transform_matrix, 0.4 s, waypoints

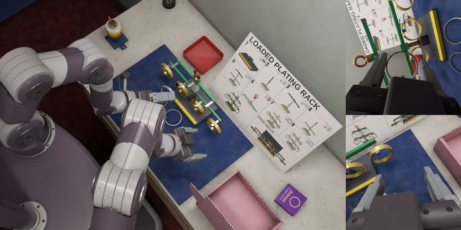R 448 -62 136, 64 -23 -73, -35 -94 -1, 80. L 460 121 177, 84 -33 -43, -26 46 -85, 64. Base. Camera 165 -273 1387, 21 26 -94, 78 -62 1
right matrix: 0.681 -0.353 0.641 0.448 -0.266 -0.936 -0.233 -0.062 0.682 -0.012 -0.731 0.136; gripper: 0.080
left matrix: -0.481 -0.258 0.838 0.460 -0.824 0.459 -0.332 0.121 -0.299 -0.850 -0.434 0.177; gripper: 0.064
base: 0.000 0.000 0.000

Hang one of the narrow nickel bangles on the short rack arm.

right matrix: 0.681 -0.353 0.642 0.448 -0.265 -0.936 -0.233 -0.062 0.682 -0.012 -0.731 0.136
left matrix: -0.522 -0.023 0.853 0.493 -0.690 0.599 -0.406 0.091 -0.501 -0.801 -0.328 0.197; gripper: 0.052
